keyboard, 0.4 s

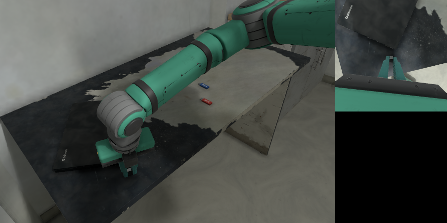R -132 563 444, -11 96 26, 92 0 38, 14. Camera 1329, -3 62 78, 100 4 0

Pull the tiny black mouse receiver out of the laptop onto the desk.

> d11 f8 x14
